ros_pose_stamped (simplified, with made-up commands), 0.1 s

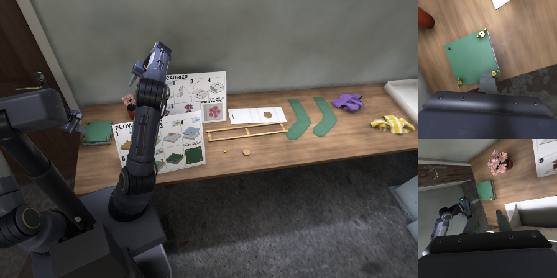R 495 -342 358, 22 52 -82, -39 -73 -57, 40. L 555 -46 97, -2 -30 -95, -73 66 -19, 0. Base. Camera -431 -160 1172, 50 -34 -79, -46 -88 9
right_pose: {position: {x: 0.4950, y: -0.3422, z: 0.3581}, orientation: {x: -0.928, y: 0.225, z: -0.050, w: 0.293}}
right_gripper: {position: 0.0400}
left_pose: {position: {x: 0.5554, y: -0.0458, z: 0.0970}, orientation: {x: 0.392, y: -0.907, z: 0.135, w: 0.072}}
left_gripper: {position: 0.0000}
base: {forward: 0.0000, left: 0.0000, turn_left: 0.000}

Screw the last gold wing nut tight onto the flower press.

right_pose: {position: {x: 0.4651, y: -0.3836, z: 0.3798}, orientation: {x: -0.935, y: 0.226, z: -0.042, w: 0.271}}
left_pose: {position: {x: 0.5579, y: -0.0472, z: 0.0981}, orientation: {x: 0.468, y: -0.866, z: 0.144, w: 0.097}}
base: {forward: 0.0000, left: -0.0002, turn_left: 0.000}
